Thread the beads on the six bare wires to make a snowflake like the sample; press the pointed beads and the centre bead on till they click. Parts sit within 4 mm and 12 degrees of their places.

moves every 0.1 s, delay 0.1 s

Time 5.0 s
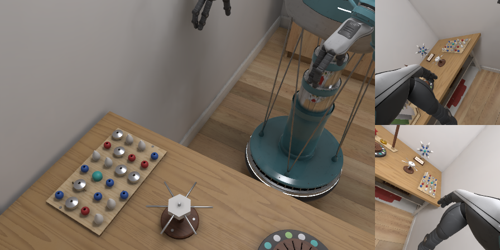C548 R520639483500600500423500436096t515488623i521606624m504606625e526617566 L588640422500600500577500563096t515512623i521394624m504394625e648648451

hold
Lm500502500
Li498500500m500519499
Li496500500m500544485
Li495500500m501556462
Li496500500m502544456
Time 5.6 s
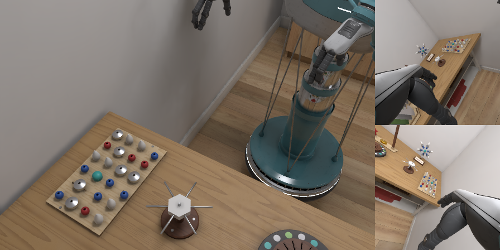C548 R520639483500600500423500436096t515488623i521606624m504606625e526617566 L588640422500600500577500563082t515512623i518394624m504436611e648648451

Lm502520467
Lm501505485
Lm500502493
Li500503501m500500495
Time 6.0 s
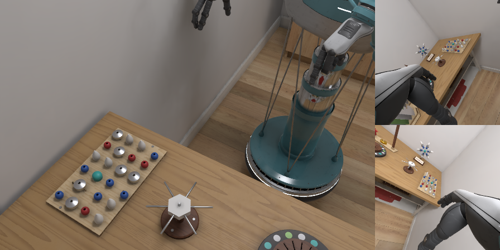C548 R520639483500600500423500436096t515488623i521606624m504606625e526617566 L588640422500600500577500563072t515512623i516395624m506456578e648648451

R501507498500499497500 L500501499500498501500t500494501i500511501
R503517496500497493500 L501503498501495503500t500489501i500516501e508502500
R506528494500496488500 L502504498502493505500t500488501i500514500e514502499
R508536492499495484500 L502505497503491506500t500487500i500512500e518503498
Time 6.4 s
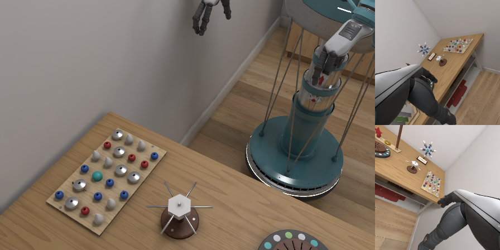C548 R522643482507600500425505434096t515488623i521606624m504606625e527618566 L589640422497600500574502567058t515505624i516408625m506456575e650649451

R509542493498495482500 L503507497503489507500t500487500i500513500e520503498
R510545495497496482500 L502508496503489508500t500487500i500513500e521503499
R511546498495498482500 L502508496503488508500t500487500i500512500e521502500
R511547501494500482500 L502508496503488508500t500489500i500510500e521500500
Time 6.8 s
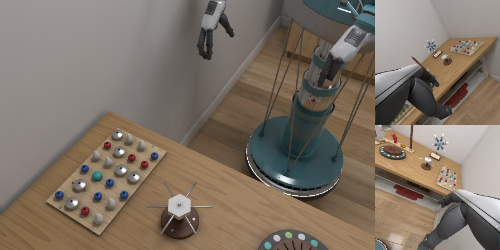C548 R527664479536593497434523429096t515488623i521606624m504606625e533624570 L589644420485599504560506579033t515488624i516424625m506456574e660650450

R512549506494502482500 L502508496503488508500t500490500i500504500e521500500
R513551510494505482500 L502508496503488508500t500491500i500504500e521499500
R513552514493507484500 L503508497503488508500t500497499i500506499m500500499e520499500
R513552518493509485500 L503508497503488508500t501484496i502521495m500500497e520499500
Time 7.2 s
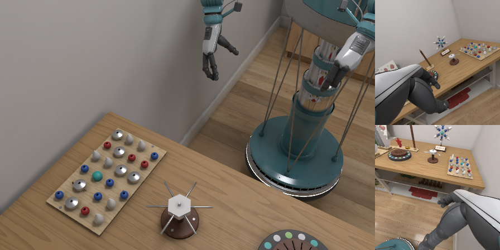C548 R534685482559580486437534430096t515488623i521606624m504606625e541630576 L590647419472596505545508589019t515477624i516431625m506456574e669650450

R514551522495510487500 L504507497503488508500t500498500i499500500m500501500e519498500
R515549526496511489500 L504507497503488508500t501489498i501507498m500500499e517498505
R516547529497512491500 L504507497502488508500t499505502i498489503m500500502e515499508
R516545532499513492500 L503508497503488508500e514498506
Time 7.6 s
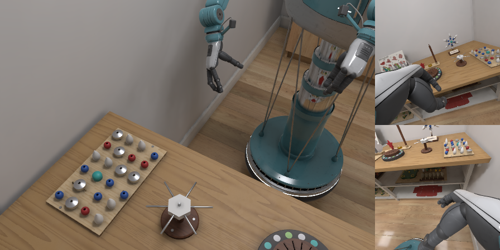C548 R540703491568568472434540436096t515488623i521606624m504606625e548634581 L590649417462592504529508595007t516470623i516439624m506457573e675649451

R517543534501513493500 L502508497503488508500e512498507
R519540535501513494500 L502508497503488508500
R520538537502512495500 L503508497503488508500e508500513
R521536539503512496500 L503508497503488508500t500501500e509499506
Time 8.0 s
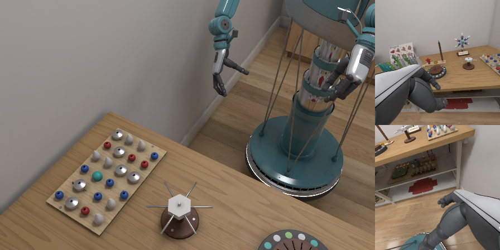C548 R549723507567561458427548452096t515488623i521606624m504606625e561637588 L591653416449586499508506599016t515475624i515432626m506456574e681649456

R522533539504512497500 L503508497503489507500e508498506
R522529538505511497500 L502507497503489507500e506498506
R520524534505508497500 L502506498502490506500e505499504
R517519527504507498500 L501505498501492505500e504499501
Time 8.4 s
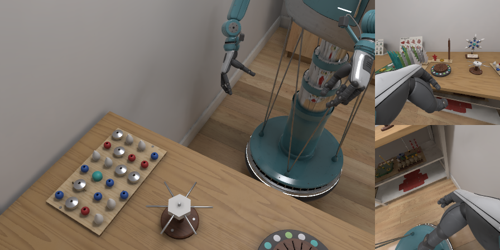C548 R558736522563561452423554467096t515488623i521606624m504606625e571638592 L592656415441581494492501600017t515475624i515432626m506456574e684648458

R511512518503505499500 L501504498501495503500e503499500
hold
hold
L500500500500500500500
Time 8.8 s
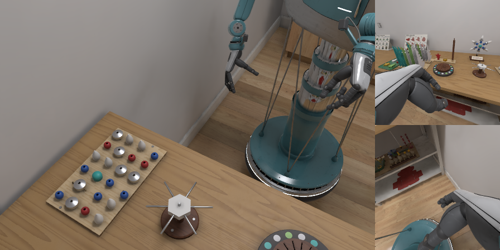C548 R561739527562561451422556472096t515488623i521606624m504606625e574638593 L592657414439579492487500599017t515475624i515432626m506456574e684648458

hold
R500503500 L500502500
R500510500e508512498 L499509500e500509500
R501518500e511521498 L499518500e500518500
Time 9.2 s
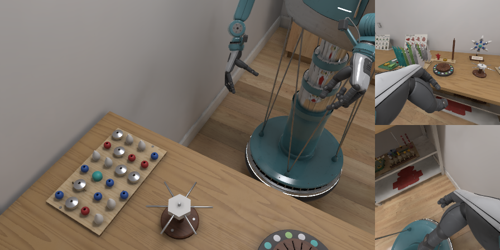C548 R560741527562561451422556471096t515488623i521606624m504606625e575640592 L592658414439579492487500599017t515475624i515432626m506456574e685649458

R501524501e510526496 L500525500e501522500
R500526501e508526493 L500526500e502520501
R500524500e506524494 L500524500e501520501
R500521500e504522496 L500522500e500520500
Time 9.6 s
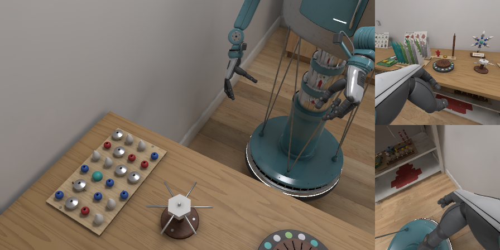C548 R561751527562561451422556471096t515488623i521606624m504606625e579651590 L592669414439579492487500599017t515475624i515432626m506456574e685658459

R500521500e504521497 L500520500e500520500
R500518500e505520499 L500517500e499520499
R499512499e505517503 L500511500e498519498
R499504499e504508502
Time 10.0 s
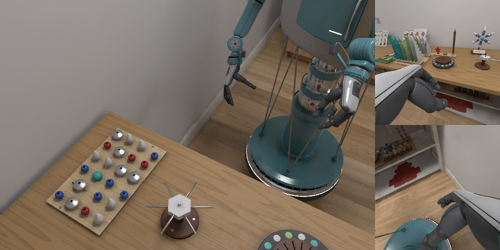C548 R561759527562561451422556472096t515488623i521606624m504606625e581660590 L592677414439579492487500599017t515475624i515432626m506456574e685666458

Re502502501
hold
hold
hold
B502500498
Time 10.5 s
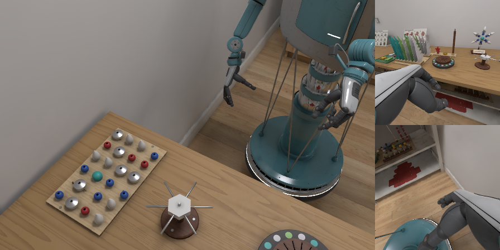C548 R561759527562561451422556472096t515488623i521606624m504606625e582660590 L592677414439579492487500599017t515475624i515432626m506456574e684667458

B508501492
B518502482
B529504471
B540504461
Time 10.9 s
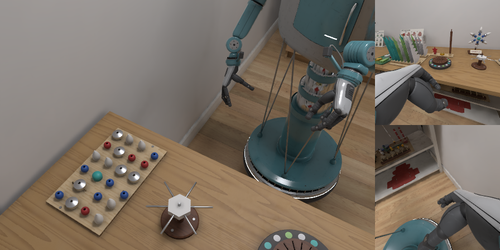C548 R556758526559561448421556476096t515488623i521606624m504606625e581660587 L582676411439579495493500600017t515475624i515432626m506456574e676667450

B548505452
B555505445
B560505440
B563505437
